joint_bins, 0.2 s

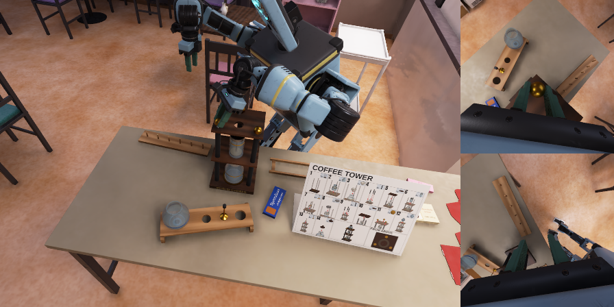R joints 146 42 -90 103 -64 104 -61, 445 -199 389, -1 -1 -100, -82 -58 1, 42. L joints 145 41 -93 111 94 -85 60, 514 157 375, 42 -8 -91, -18 -98 0, 28. Torso joints 411. Base. Camera 881 766 993, -38 -55 -74, -85 52 5

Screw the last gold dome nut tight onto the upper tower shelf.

128 128 128 128 128 128 128 97 128 127 128 128 128 128 129 51 128 128 128 128
